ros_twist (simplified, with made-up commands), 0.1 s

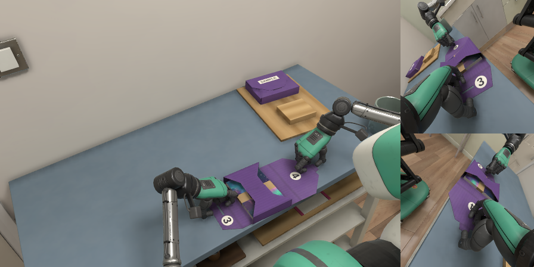R 487 -158 -3, -1 -4 -100, -1 100 -4, 20, tips 17 22 108, 17 70 107, 6 44 74, -10 40 66, -22 39 59. L 485 165 -2, 0 -10 -100, 0 100 -10, 24, tips 17 -19 107, 17 -74 107, 6 -44 75, -10 -40 66, -22 -39 60. Base. Camera -66 415 822, 70 -28 -66, -43 -90 -8

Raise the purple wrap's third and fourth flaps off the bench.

right_twist: {linear: {x: 0.000, y: 0.009, z: 0.006}, angular: {x: -0.42, y: 0.00, z: 0.00}}
right_gripper: {position: 0.018}
right_thumb: {thumb_x: 0.000, thumb_y: 0.000, thumb_z: 0.000}
right_index: {index_x: 0.000, index_y: 0.000, index_z: 0.000}
right_middle: {middle_x: 0.000, middle_y: 0.000, middle_z: 0.000}
right_ring: {ring_x: 0.000, ring_y: 0.000, ring_z: 0.000}
right_little: {little_x: 0.000, little_y: 0.000, little_z: 0.000}
left_twist: {linear: {x: 0.000, y: 0.000, z: 0.000}, angular: {x: 0.00, y: 0.00, z: 0.00}}
left_gripper: {position: 0.023}
left_thumb: {thumb_x: 0.000, thumb_y: 0.000, thumb_z: 0.000}
left_index: {index_x: 0.000, index_y: 0.000, index_z: 0.000}
left_middle: {middle_x: 0.000, middle_y: 0.000, middle_z: 0.000}
left_ring: {ring_x: 0.000, ring_y: 0.000, ring_z: 0.000}
left_little: {little_x: 0.000, little_y: 0.000, little_z: 0.000}
cmd_vel: {linear: {x: 0.000, y: 0.000}, angular: {z: 0.00}}
